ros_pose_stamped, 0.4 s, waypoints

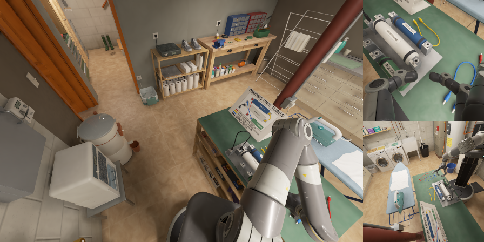R 388 -334 127, 66 -4 -75, -2 -100 4, 24, tips 0 -25 158, 30 124 157, 0 23 160, -30 124 157. Base. Camera 13 182 998, 61 21 -76, 33 -95 0
pose: {position: {x: 0.3880, y: -0.3339, z: 0.1265}, orientation: {x: 0.934, y: -0.004, z: 0.356, w: 0.022}}
gripper: {position: 0.0242}
thumb: {thumb_x: 0.0000, thumb_y: -0.0250, thumb_z: 0.1576}
index: {index_x: 0.0303, index_y: 0.1244, index_z: 0.1571}
middle: {middle_x: 0.0000, middle_y: 0.0225, middle_z: 0.1600}
ring: {ring_x: -0.0303, ring_y: 0.1243, ring_z: 0.1571}
base: {forward: 0.0000, left: 0.0000, turn_left: 0.000}

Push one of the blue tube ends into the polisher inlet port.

pose: {position: {x: 0.3857, y: -0.3307, z: 0.1161}, orientation: {x: 0.899, y: -0.124, z: 0.409, w: 0.093}}
gripper: {position: 0.0247}
thumb: {thumb_x: 0.0000, thumb_y: -0.0249, thumb_z: 0.1577}
index: {index_x: 0.0303, index_y: 0.1244, index_z: 0.1572}
middle: {middle_x: 0.0000, middle_y: 0.0226, middle_z: 0.1600}
ring: {ring_x: -0.0303, ring_y: 0.1241, ring_z: 0.1575}
base: {forward: -0.0001, left: 0.0000, turn_left: -0.001}
